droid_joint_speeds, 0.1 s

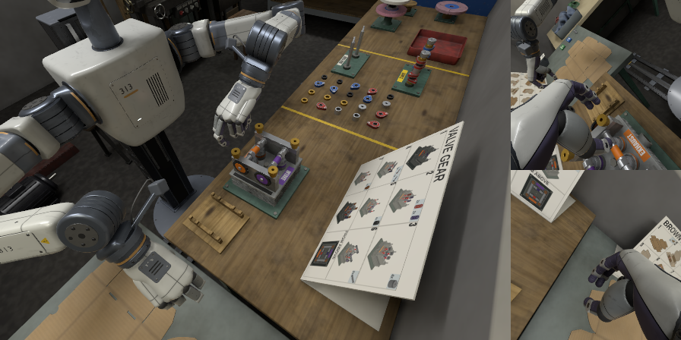R joints 105 65 -98 112 71 -67 49, 563 -284 136, 0 0 -100, 100 5 0, 24, tips 15 27 124, 23 66 126, 7 67 125, -9 40 66, -21 39 59. L joints 99 40 -79 109 121 -71 -30, 427 44 209, 0 -1 -100, 17 99 -1, 58, tips 15 -10 124, 23 -84 125, 6 -84 125, -10 -40 66, -22 -39 59. Torso joints 624. Camera 765 -271 657, -40 44 -80, 80 60 -6

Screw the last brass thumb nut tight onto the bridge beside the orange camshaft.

[0.00, -0.01, 0.00, 0.00, 0.00, 0.00, 0.00, 0.75, 0.000, 0.000, 0.000, 0.000, 0.000, 0.000, 0.000, 0.000, 0.000, 0.000, 0.000, 0.000, 0.000, 0.000, 0.000, 0.31, 0.32, -0.01, 0.29, -0.08, 0.09, 0.71, 0.37, 0.000, 0.000, 0.000, 0.000, 0.000, 0.000, 0.000, 0.000, 0.000, 0.000, 0.000, 0.000, 0.000, 0.000, 0.000, -0.002]
